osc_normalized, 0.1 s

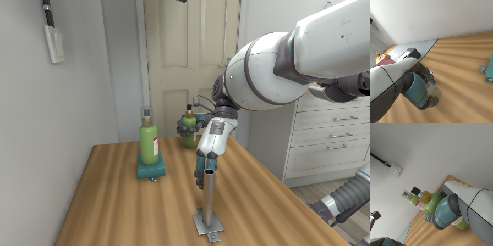R 682 -197 86, 34 94 -5, 94 -34 -4, 2, tips 22 47 150, 29 74 151, 6 64 152. L 675 66 47, 1 1 -100, -49 -87 -2, 34, tips 21 -28 154, 34 -81 155, 9 -84 154. Camera 818 545 390, -15 -93 -34, -99 16 -1

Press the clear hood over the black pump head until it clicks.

[0.000, 0.000, 0.000, 0.000, 0.000, 0.000, 1.00, 0.000, 0.000, 0.000, 0.000, 0.000, 0.000, 0.000, 0.000, 0.000, 0.000, 0.000, 0.000, 0.000, 0.000, 0.000, 0.73, 0.006, -0.034, -0.006, -0.006, 0.018, -0.001, 0.000, 0.017, -0.001]
